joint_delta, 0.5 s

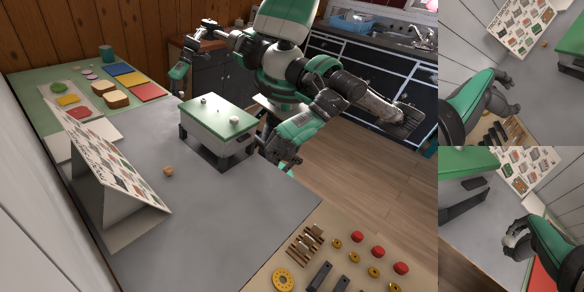R joints 128 82 -109 132 77 -61 34, 463 -225 108, 0 1 -100, 94 34 0, 24, tips 15 27 124, 24 66 125, 6 65 125, -10 41 57, -21 41 52. L joints 108 89 -68 106 96 -79 3, 485 405 231, 0 0 -100, -97 26 0, 45, tips 15 -17 124, 24 -77 125, 6 -76 126, -10 -40 66, -21 -39 60. Torso joints 174. Base. Camera 904 668 638, -47 -60 -65, -82 57 7

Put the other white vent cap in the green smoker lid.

R584275531457563446675485t502520494i499490497m500491496r500502499l500501499 L495501503500501501499499t500500500i500499500m500500500r500500500l500500500 B500500500
